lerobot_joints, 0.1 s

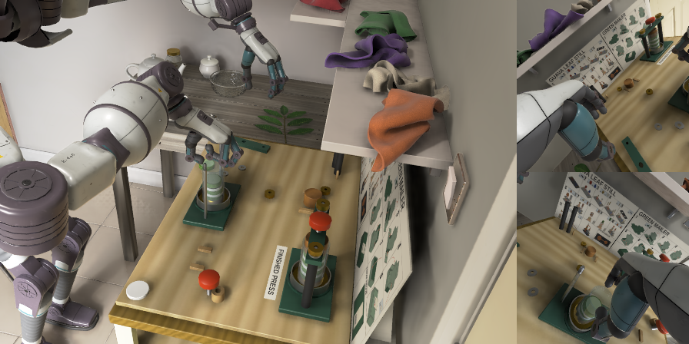R joints 101 33 -86 125 39 -92 87, 623 28 147, 2 1 -100, 100 3 2, 28, tips 24 24 134, 25 92 135, 8 54 84. L joints 97 77 -69 120 70 -60 28, 667 343 231, 2 0 -100, -95 31 -2, 63, tips 21 -16 153, 34 -100 155, 9 -99 155. Torso joints 451. Base. Camera 936 -907 841, -16 80 -58, 97 24 6
{"right_j1.pos": 101.0, "right_j2.pos": 32.8, "right_j3.pos": -85.9, "right_j4.pos": 124.6, "right_j5.pos": 39.3, "right_j6.pos": -92.0, "right_j7.pos": 87.0, "right_grip.pos": 24, "right_thumb_x.pos": 23.8, "right_thumb_y.pos": 24.2, "right_thumb_z.pos": 134.0, "right_index_x.pos": 24.5, "right_index_y.pos": 91.5, "right_index_z.pos": 135.1, "right_middle_x.pos": 8.5, "right_middle_y.pos": 54.4, "right_middle_z.pos": 83.5, "left_j1.pos": 97.2, "left_j2.pos": 76.6, "left_j3.pos": -69.0, "left_j4.pos": 119.6, "left_j5.pos": 70.4, "left_j6.pos": -59.9, "left_j7.pos": 27.9, "left_grip.pos": 53, "left_thumb_x.pos": 21.3, "left_thumb_y.pos": -16.4, "left_thumb_z.pos": 153.4, "left_index_x.pos": 33.9, "left_index_y.pos": -99.6, "left_index_z.pos": 154.8, "left_middle_x.pos": 9.2, "left_middle_y.pos": -99.1, "left_middle_z.pos": 154.8, "t1.pos": 450.8, "forward.pos": 0.0, "left.pos": 0.0, "turn_left.pos": 0.0}

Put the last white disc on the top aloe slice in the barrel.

{"right_j1.pos": 101.0, "right_j2.pos": 32.8, "right_j3.pos": -85.9, "right_j4.pos": 124.6, "right_j5.pos": 39.3, "right_j6.pos": -92.0, "right_j7.pos": 87.0, "right_grip.pos": 25, "right_thumb_x.pos": 23.3, "right_thumb_y.pos": 23.2, "right_thumb_z.pos": 134.8, "right_index_x.pos": 23.8, "right_index_y.pos": 92.7, "right_index_z.pos": 135.6, "right_middle_x.pos": 8.5, "right_middle_y.pos": 54.4, "right_middle_z.pos": 88.0, "left_j1.pos": 97.2, "left_j2.pos": 76.6, "left_j3.pos": -69.0, "left_j4.pos": 119.6, "left_j5.pos": 70.4, "left_j6.pos": -60.0, "left_j7.pos": 27.9, "left_grip.pos": 53, "left_thumb_x.pos": 21.2, "left_thumb_y.pos": -16.6, "left_thumb_z.pos": 153.4, "left_index_x.pos": 33.4, "left_index_y.pos": -99.9, "left_index_z.pos": 154.9, "left_middle_x.pos": 9.2, "left_middle_y.pos": -99.0, "left_middle_z.pos": 154.8, "t1.pos": 450.8, "forward.pos": -0.1, "left.pos": 0.0, "turn_left.pos": 0.0}
